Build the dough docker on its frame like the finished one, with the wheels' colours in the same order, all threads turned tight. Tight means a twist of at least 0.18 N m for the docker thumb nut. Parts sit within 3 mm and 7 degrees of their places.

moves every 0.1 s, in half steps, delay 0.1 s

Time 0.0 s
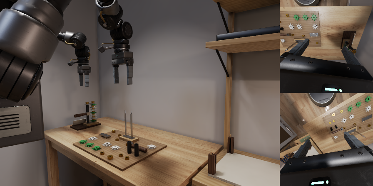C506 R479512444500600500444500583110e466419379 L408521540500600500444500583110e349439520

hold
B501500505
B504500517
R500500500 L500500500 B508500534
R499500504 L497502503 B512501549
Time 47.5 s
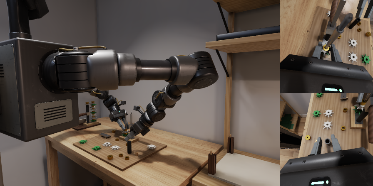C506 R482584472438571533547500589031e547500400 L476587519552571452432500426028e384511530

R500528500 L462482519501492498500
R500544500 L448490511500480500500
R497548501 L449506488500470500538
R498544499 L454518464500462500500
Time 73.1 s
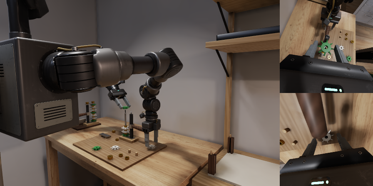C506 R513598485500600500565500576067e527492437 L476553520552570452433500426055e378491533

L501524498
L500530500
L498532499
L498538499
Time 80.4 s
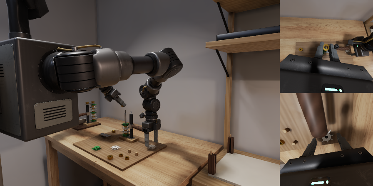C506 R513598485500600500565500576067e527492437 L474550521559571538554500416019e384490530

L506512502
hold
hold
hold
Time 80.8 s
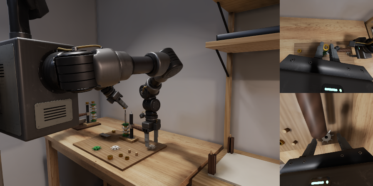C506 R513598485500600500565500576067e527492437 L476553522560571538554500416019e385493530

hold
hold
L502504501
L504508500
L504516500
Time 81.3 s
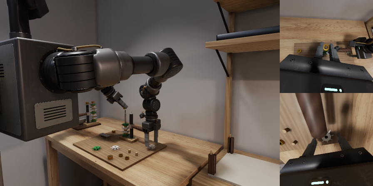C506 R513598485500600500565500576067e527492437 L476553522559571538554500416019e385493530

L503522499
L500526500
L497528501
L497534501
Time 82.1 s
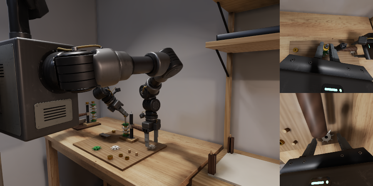C506 R513598485500600500565500576067e527492437 L476567522559571538554500416019e385503530

L498550499500500500510
L498524499500500500509
hold
hold
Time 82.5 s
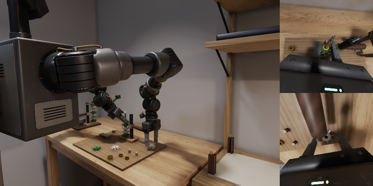C506 R513598485500600500565500576067e527492437 L476576522559571538554500416029e384511530

hold
L500500500
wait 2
R498510499 L483488483500502500500
R498518499500498500500e505522498 L469480464500504500500
R498522499e505530498 L469486433503514499500
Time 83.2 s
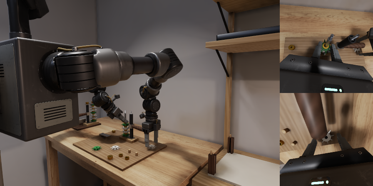C506 R513599485500600500565500576067e526492437 L474575520560571537553500415028e383511530

R501518498e503526497 L479504407502522501503
R500514500e500518500 L495524390500528500500
R502508501500500500480 L506534388500528500500
L512542389500528500500e536538476
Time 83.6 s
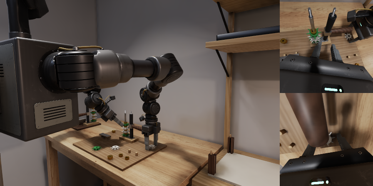C506 R513602485500600500565500576067e527497437 L471576502565570529540500408031e384511530

R500500500 L512540389500528500500
L513540387499528502500
L511540388498528499500
L511542392498528499500
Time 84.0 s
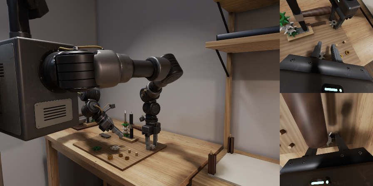C506 R513603485500600500565500576055e527497437 L473585479569571516522501402031e392519524

L508546404500526500500
L506546431500520500500
R500496500 L502544462500514500500
R506474502 L501528487
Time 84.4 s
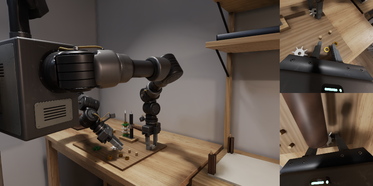C506 R513603485500600500565500576055e527497437 L475594463570571505506501400031e396530518

R515448506 L499512497
R527422518
R534410527
R524400542 L500498500
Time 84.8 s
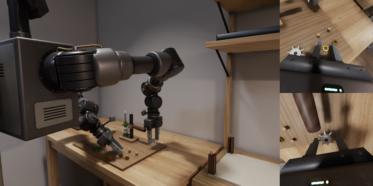C506 R516592487500600500564500576055e528492436 L475596462571571504504501400031e395533518

R501402552
R475404561
R458412561
R444418559
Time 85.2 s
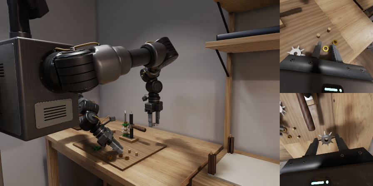C506 R516572498500600500565500576055e522480440 L475596462571571503504500400031e395533518

R436422556500502500500
R427430557500504500500
R422436555500506500500
R413446551501506498500
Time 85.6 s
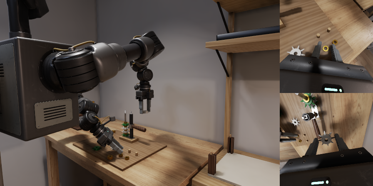C506 R503557509500600500566500575055e509472448 L475596462571571503504500400031e395533518

R404456545
R399480537
R402500530
R425518521
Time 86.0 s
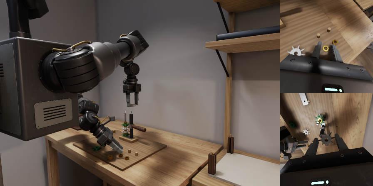C506 R484550518501600500567500574055e493469456 L475596462571571503505500400031e395533518

R453526515
R477522508
R492512503
R498502499
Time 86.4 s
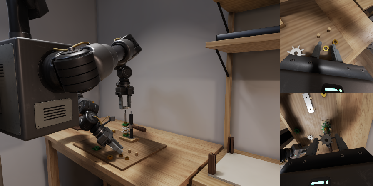C506 R475554521501600500568500574055e485472460 L475596462571571503504500400031e395533518

hold
hold
hold
hold
R500502500
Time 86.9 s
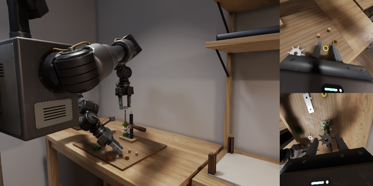C506 R475555521500600500567500574055e485472460 L475596462571571503504500400031e395533518

R500506500
R500518500
R500526500
R500526500
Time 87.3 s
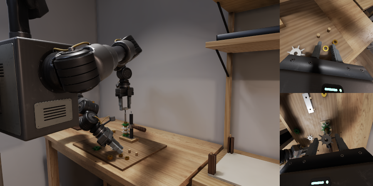C506 R475557521500600500567500574055e485473461 L475596462571571503505500400031e395533518

R500520500
R500510500
hold
hold
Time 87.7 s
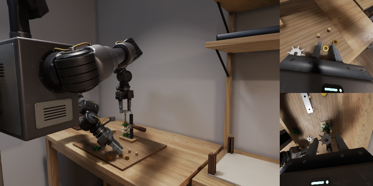C506 R475560521500600500567500574055e486476461 L475596462571571503505500400031e395533518

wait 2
R501502498
R501504498
R501512498
R500524500
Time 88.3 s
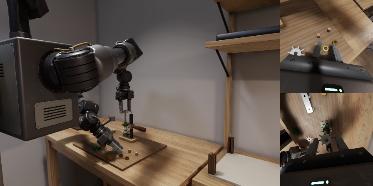C506 R475561521500600500567500574055e486476461 L475596462571571503504500400031e395533518

R500546500
R500562500
R500562500
R500550500500500500510
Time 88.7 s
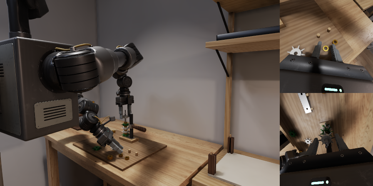C506 R475570521500600500568500574055e487481462 L475596462571571503505500400031e395533518

R500528500500500500508
hold
hold
hold
